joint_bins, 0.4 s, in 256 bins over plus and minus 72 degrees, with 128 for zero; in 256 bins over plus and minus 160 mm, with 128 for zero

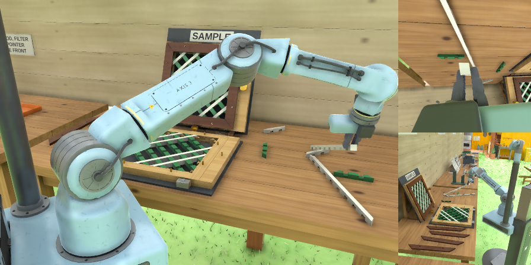R joints -7 62 -53 61 37 96 50, 730 -114 171, 18 28 -94, -84 54 0, 11. Torso joints 516. Base. Camera -24 -606 524, 45 81 -37, 87 -49 0

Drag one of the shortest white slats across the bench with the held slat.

115 121 118 149 137 119 139 0 128 128 128 128
